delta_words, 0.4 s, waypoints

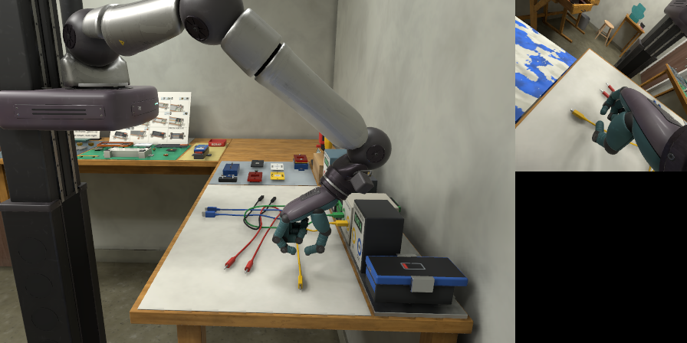R 81 338 618, -2 100 -4, -100 -1 8, 5, tips 18 32 107, 18 61 108, 7 43 74, -10 40 66, -21 39 60. Base. Camera 377, 0 27 96, 100 0 0

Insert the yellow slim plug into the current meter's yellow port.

R left 1 down 43 near 16 cw 2 tipleft 2 close 1t500500500i500501499m500500500r500500500l501500499 B500500500
